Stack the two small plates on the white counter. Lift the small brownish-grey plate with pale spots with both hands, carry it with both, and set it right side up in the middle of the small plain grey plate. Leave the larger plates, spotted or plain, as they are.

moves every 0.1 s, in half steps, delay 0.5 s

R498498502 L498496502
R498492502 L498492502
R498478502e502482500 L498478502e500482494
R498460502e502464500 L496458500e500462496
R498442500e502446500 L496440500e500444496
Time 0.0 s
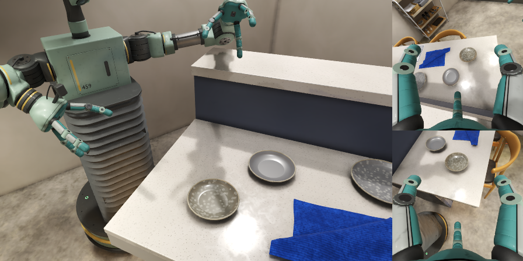C535 R427602388576565493456543421142t500418647i571541647m429541647e326604386 L526559450490555417401485502142t500582647i571459647m429459647e527579544

R496436502e502440500 L496434502e500438496
R496438502e502442500 L496438502e500442496
R498450502e500452500 L498450502e500452498
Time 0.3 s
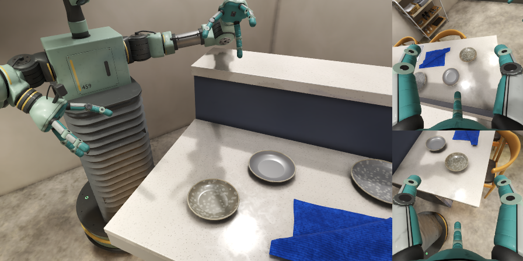C535 R427602388575565493456543421142t500418647i571541647m429541647e326603385 L526559450490555417401484502142t500582647i571459647m429459647e527579544

R498468500 Le500468500
L498486502
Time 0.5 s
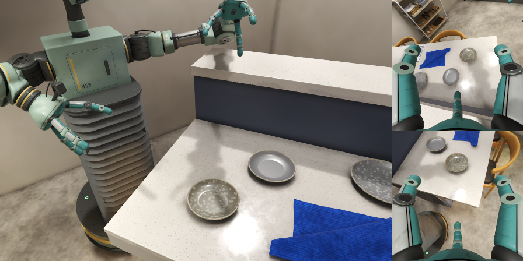C535 R427598388575565493456543421142t500418647i571541647m429541647e326599385 L526555450490555417401484502142t500582647i571459647m429459647e527574544

hold
hold
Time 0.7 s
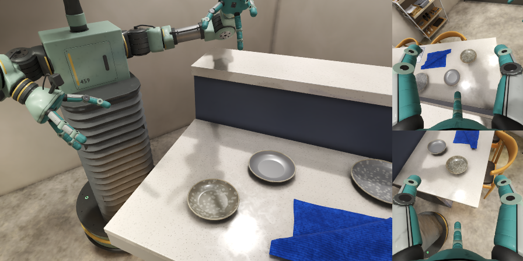C535 R427593388575565493456543421142t500418647i571541647m429541647e326594385 L526550450490555417401484502142t500582647i571459647m429459647e527569544

hold
hold
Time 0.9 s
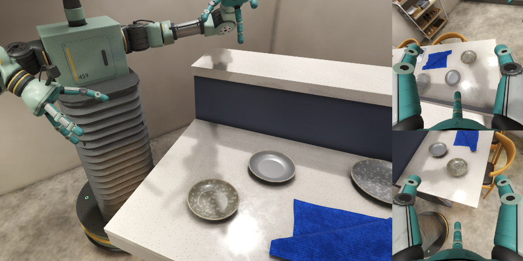C535 R427589388575565493456543421142t500418647i571541647m429541647e326590385 L526545450490555417401485502142t500582647i571459647m429459647e527566544

R508512497504502500500t500507500i494496500m506496500 L485522491501496490500t500492500i493504500m507504500
R523528494508504503500t500512500i490494500m510494500 L476550480504490480500t500488500i489506500m511506500
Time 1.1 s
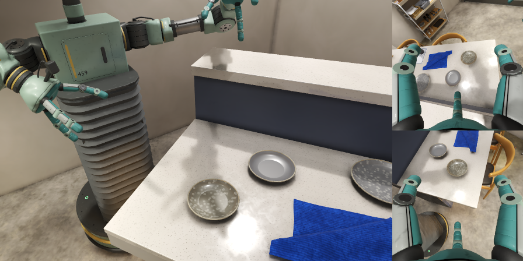C535 R427588388575565493456543421142t500418647i571541647m429541647e326590385 L526545450490555417401485502142t500582647i571459647m429459647e527565544

R537546487514506503500t500511500i490494500m510494500 L463584467506482470500t500489500i490506500m510506500
R546554484518508503500t500509499i491495499m509495499 L461604457509474467500t500491500i491505500m509505500
R552562480522508504500t500506500i491495500m509495500 L460618452511468467500t500494500i490506500m510506500
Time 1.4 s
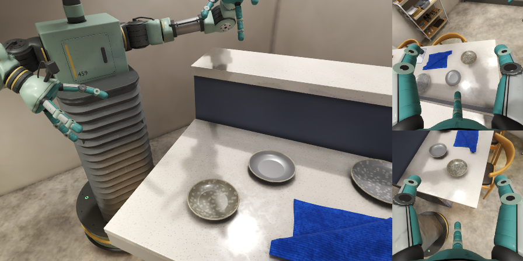C535 R427588388575565493456543421142t500418647i571541647m429541647e326590385 L526545450490555417401484502142t500582647i571459647m429459647e527565544

R556566481524510506500t500505500i490495500m510495500 L464624449511464469500t500495500i490506500m510506500
R560568479524510506500t500506500i490494500m510494500 L470624449510460475500t500495500i491506500m509506500
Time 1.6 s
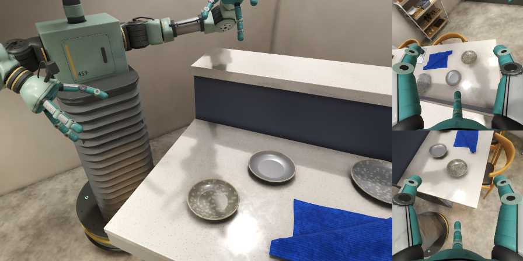C535 R429590387575566494455544422135t500424647i565537647m435537647e327591385 L525548449494556418401489500134t500575647i565462647m435462647e527566545

R560566479522512506500t500507500i490494500m510494500 L478622450508456481500t500493500i490506500m510506500
R558564481522512506500t500508500i490494500m510494500 L486614455507456487500t500492500i490506500m510506500
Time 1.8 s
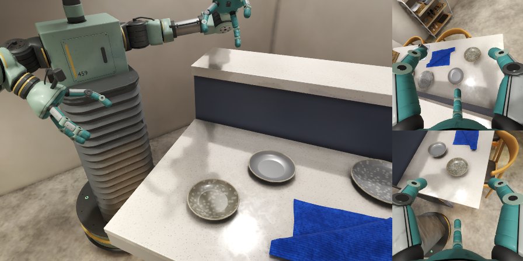C535 R432594386574567495453547425122t500431647i560534647m440534647e330593385 L522556446504558419400498493122t500569647i560466647m440466647e527568546

R554560482520512506500t500508500i490494500m510494500 L492604457507458491500t500492500i490505500m510505500
R547554486520510506500t500508500i490494500m510494500 L495590463508462495500t500492500i490506500m510506500e499482422
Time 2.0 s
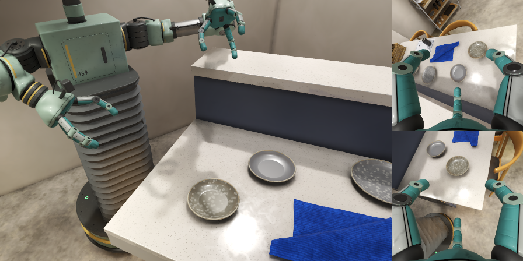C535 R437600384573568498451551430111t500434647i554531647m446531647e334596385 L520567442518560422402507483110t500565647i553469647m447469647e527570543

R541546487516508503500t500508500i490494500m510494500 L499576468508466499500t500492500i490506500m510506500e494444433
R537540489514508503500t500509500i489494500m511494500 L502564474506468499500t500491500i489506500m511506500e491414445
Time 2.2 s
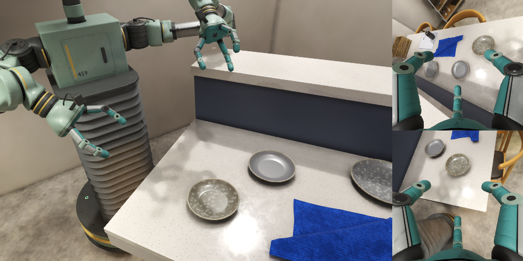C535 R442606382572570500448555435099t500438647i548528647m452528647e338599386 L518577437531561427405514472100t500562647i548472647m452472647e528572538

R535538491514508503500t500510500i489494500m511494500 L504560476506470500500t500491500i489506500m511506500e483412438
R543544490516510503500t500512500i489494500m511494500 L506574474510466503500t500489500i489506500m511506500e477424418
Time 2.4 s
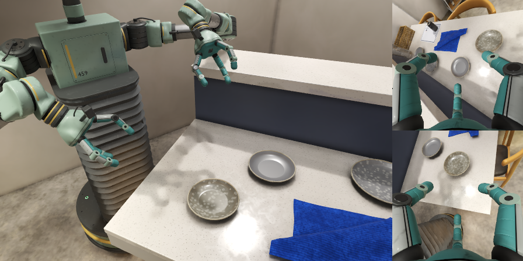C535 R447611381571571502444557440087t500443647i542524647m458524647e343601386 L518587434541561432410517461087t500557647i542476647m458476647e528573530

R551554486520510506500t500512500i489494500m511494500 L513588469512460503500t500488500i489506500m511506500e471448395
R560564483524512506500t500512500i495497500m505497500 L515598463514454505500t500487500i495503500m505503500e464474377
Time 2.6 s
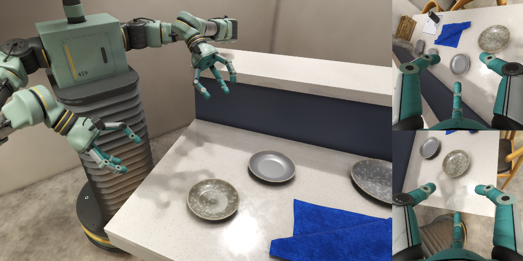C535 R451616380570572504442560444075t500448647i537521647m463521647e347603387 L518594431548562438414519453075t500552647i537479647m463479647e528571525

R564568483526512506500t500512500i495497500m505497500 L517604461516452505500t500487500i495503500m505503500e457492368
R563568485524514506500t500512500 L517604461516452505500t500487500e453502372
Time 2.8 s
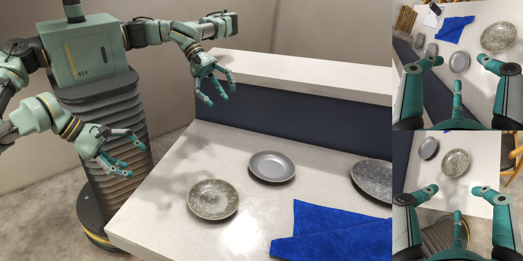C535 R454619379569572506440561448062t500454647i531518647m469518647e350604387 L518599429553563443418520446062t500547647i531482647m469482647e527563520

R561564489524514506500t500506498i489494496m511494496 L519602463518452503500t500493498i489506496m511506496e450518377
R555562491522512506500t500503500i499499500m501499500 L521602464516454503500t500497499i499500499m501500499
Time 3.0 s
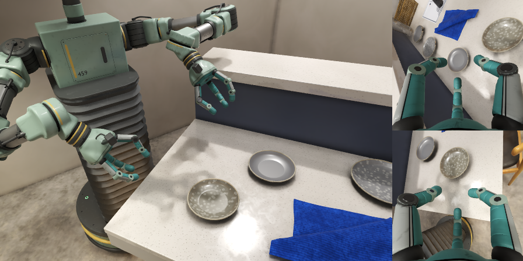C535 R458623378568573507438563453048t500461647i525514647m475514647e354606388 L519606427558565451424521438048t500540647i525486647m475486647e525557513

R551558494520512504500t500502500 L521604466518454503500t500498500
R545552496516510503500 L523600470516458501500
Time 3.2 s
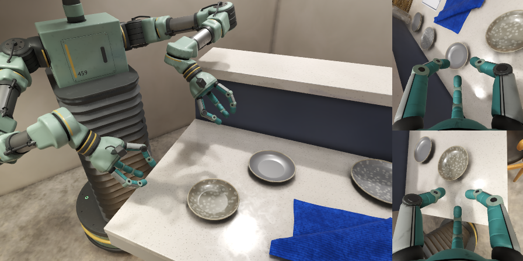C535 R463629376567573511435565460039t500468647i522513647m478513647e360608390 L521615423563568462433522429039t500532647i522487647m478487647e521556503

R540546499514508503500 L522592474514464499500
R532538503t500501500i501501500m499501500 L524576482510476499500i501500501m499500501
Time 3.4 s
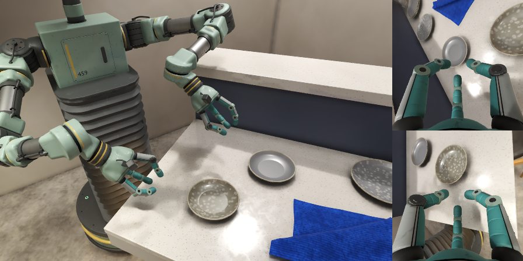C535 R468635375566574513433566467030t500475647i519511647m481511647e366610392 L523624420566570474443525422030t500525647i519489647m481489647e517556492

R524530504 L525562490
R514518505 L518538498
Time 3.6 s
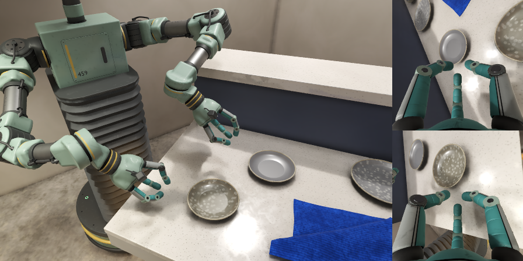C535 R473640374566574516431567473028t500475646i517510646m483510646e371610394 L525632418568572487454529416027t500525646i517490646m483490646e513561483

hold
R502500504
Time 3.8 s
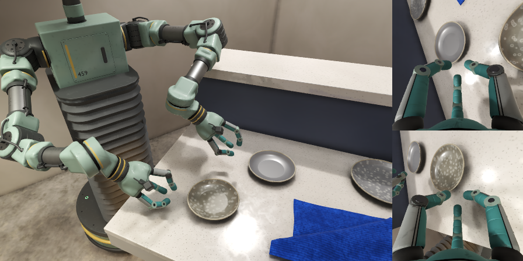C535 R477645374565574518430568478029t500476647i519511647m481511647e376611395 L527641416569572498463533413029t500523647i519488646m481488646e509567476

hold
hold
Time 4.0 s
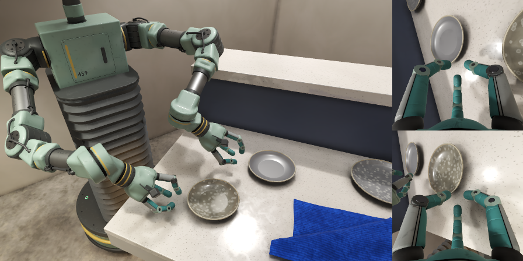C535 R479648374565574519429568480030t500477646i520511647m480511647e379611397 L529647414569572504468535412030t500523647i520488647m480488647e507572473

hold
hold
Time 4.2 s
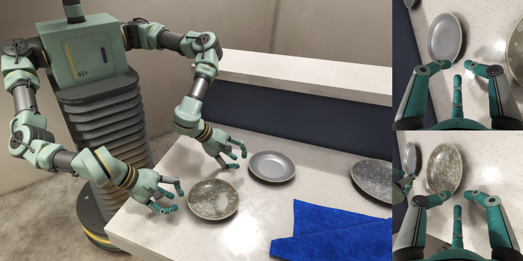C535 R480649374565574518429568480030t500477646i520511647m480511647e380612398 L531649414569572504468535412030t500523647i520489647m480489647e507574473

R496496504 L498496502
R496494504 L498494502
hold
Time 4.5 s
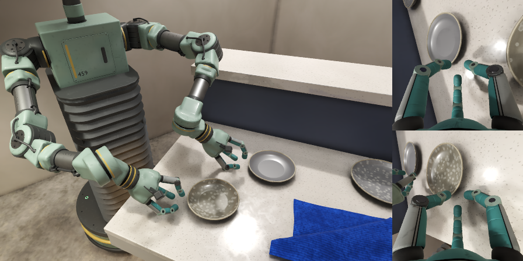C535 R480649374565574518429568480030t500477646i520511647m480511647e380612398 L531649414569572504468535412030t500523647i520489647m480489647e507574473

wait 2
L514512503
L530526502
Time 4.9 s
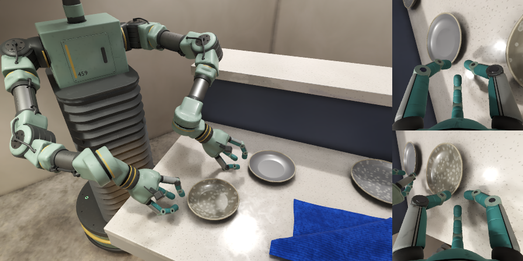C535 R480649374565574518429568480030t500477646i520511647m480511647e380612398 L531649414569572504468535412030t500523647i520489647m480489647e507574473

L542538503
L542538503
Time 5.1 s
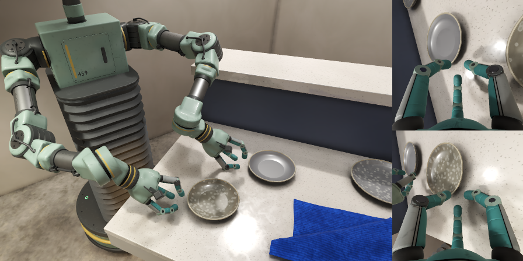C535 R480649374565574518429568480030t500477646i520511647m480511647e380612398 L531649414569572504468535412030t500523647i520489647m480489647e507574473

L534532503
L524522504
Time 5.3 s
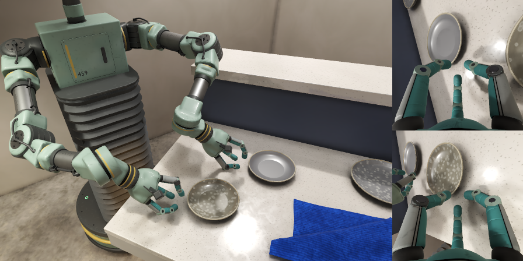C535 R480649374565574518429568480030t500477646i520511647m480511647e380612398 L531649414569572504468535412030t500523647i520489647m480489647e507574473

L514512503
hold
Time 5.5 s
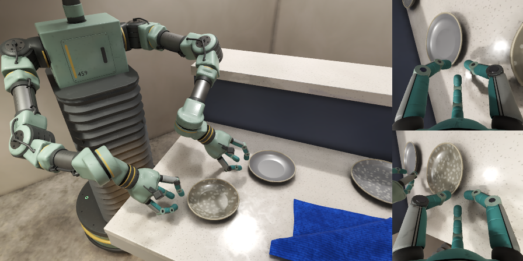C535 R480649374565574518429568480030t500477646i520511647m480511647e380612397 L535652414569572504468535412030t500523647i520489647m480489647e507577473

hold
hold
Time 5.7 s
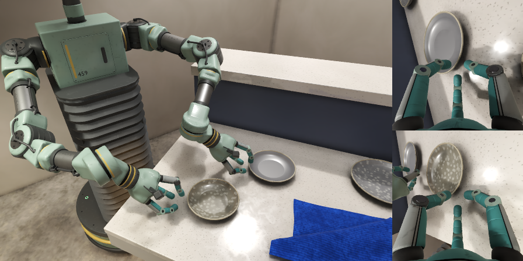C535 R480649374565574518429568480030t500477646i520511647m480511647e380612398 L538656414569572504468535412030t500523647i520489647m480489647e508579474

Lt500496500i496502500m504502500
Lt500495500i495503500m505503500
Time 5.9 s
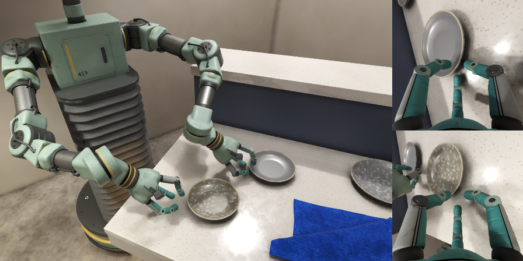C535 R480649374565574518429568480030t500477646i520511647m480511647e380612397 L540657415569572504468535412030t500523647i520489647m480489647e508581474

Lt500495500
Lt500495500i495503500m505503500
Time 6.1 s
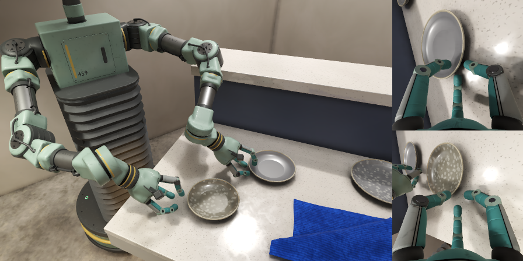C535 R480649374565574518429568480030t500477646i520511647m480511647e380612397 L540658414569572504468535412029t500523647i520489647m480489647e508581474

Lt500495500i495503500m505503500
Lt500495500i495503500m505503500
Lt500495500i495503500m505503500
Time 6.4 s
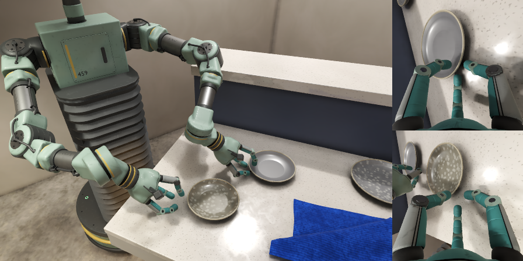C535 R480649374565574518429568480030t500477646i520511647m480511647e380612397 L540658415569572504468535412024t500520647i517490647m483490647e508581474

Lt500495500i499500500m505503500
Lt500495500i500500499m505503500
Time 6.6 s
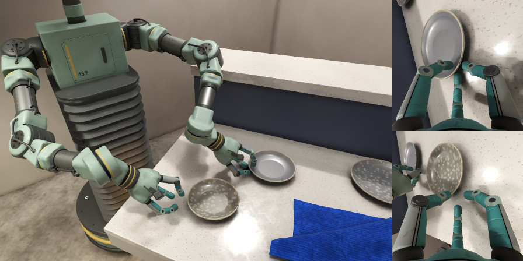C535 R480649374565574518429568480030t500477646i520511647m480511647e380612397 L540658415569572504468535412018t500517647i515491647m485491647e508581474

Lt500495500m505503500
Lt500496497i491506495m506503496
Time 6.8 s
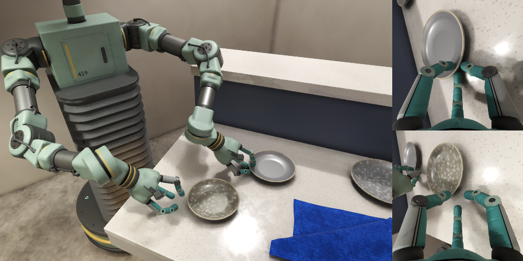C535 R480649374565574518429568480030t500477646i520511647m480511647e380612397 L540658415569572504468535412012t500514647i513493647m488493647e508581474

Lt500490494i482511490m514508490
Lt500484488i475515483m521512482
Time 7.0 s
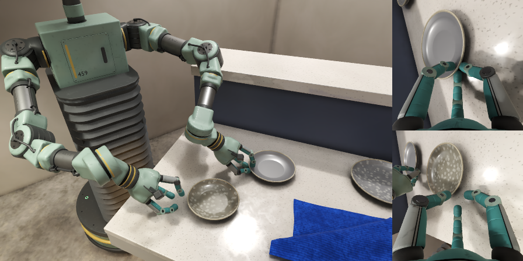C535 R480649374565574518429568480030t500477646i520511647m480511647e380612398 L540658415569572504468535412008t500511647i512493648m491495647e508581474

Lt500482489i475514483m521512483
L494496501i475514483m521512483
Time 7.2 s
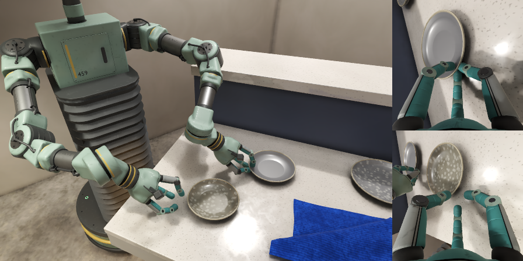C535 R480649374565574518429568480030t500477646i520511647m480511647e380612397 L540658415569572504468535412005t500509647i512492647m493496647e508581474

L482496504498502500500t500482488i474515480m522513481
L465496511498504500500t500479486i471516477m525514478
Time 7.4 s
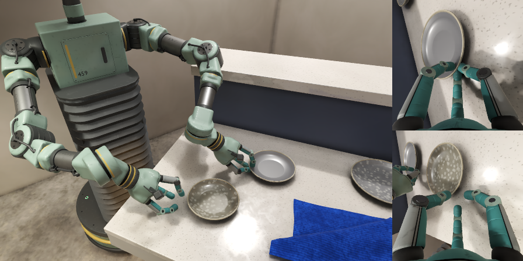C535 R480649374565574518429568480030t500477646i520511647m480511647e380612398 L540658415569572504468535412002t500508646i511494647m495497646e508581474

L442496519500506500500t500477484i469518474m527516475
L424496524500508500500
L409496527500508500500
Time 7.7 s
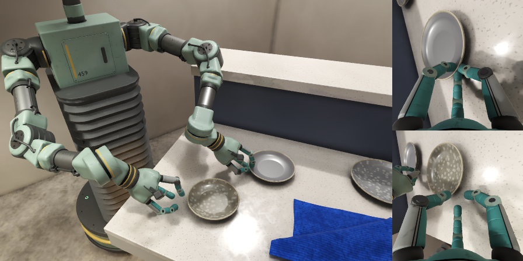C535 R480649374565574518429568480030t500477646i520511647m480511647e380612397 L540658415569572504468535412000t500508645i510494646m495498645e508581474

R496496502 L403496528500510500500m527515475
L399496530500510500500
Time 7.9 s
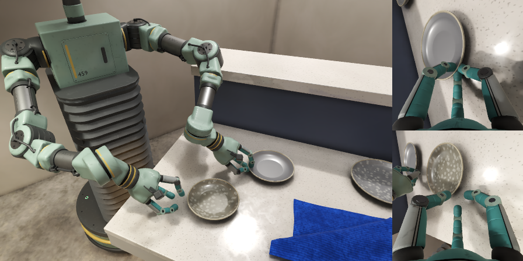C535 R480649374565574518429568480030t500477646i520511647m480511647e380612397 L538658415569572503467535412000t500507645i510495646m496498645e508581475

L401496530500510500500e482480476
L409496529500508500500e480482474
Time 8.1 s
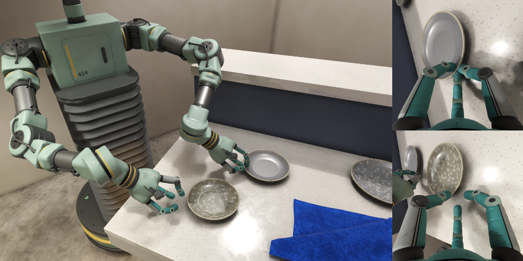C535 R480649374565574518429568480030t500477646i520511647m480511647e380612397 L533658417569572501465535413000t500507645i510495646m496498645e509579475

L420496525500506502500e480488474
L434496521500506502500e484496479
